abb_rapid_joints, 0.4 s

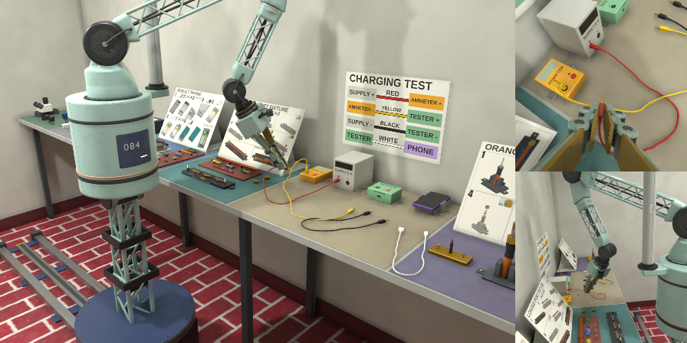R joints -57 62 145 5 -58 32, 378 488 106, 34 39 -85, 40 -88 -24, 10. Torso joints 325. Base. Camera 1479 -757 670, -66 67 -34, 71 70 -1
MoveAbsJ [-56.9,62.4,144.5,5.0,-58.2,32.2], vmax, fine, tool0;
g_MoveTo 9.7;
Set_torso [325.2];
Set_base [0.0,0.0,0.0];

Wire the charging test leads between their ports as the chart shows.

MoveAbsJ [-49.1,63.3,142.7,-11.6,-63.3,70.2], vmax, fine, tool0;
g_MoveTo 0.0;
Set_base [-0.1,-0.1,0.0];
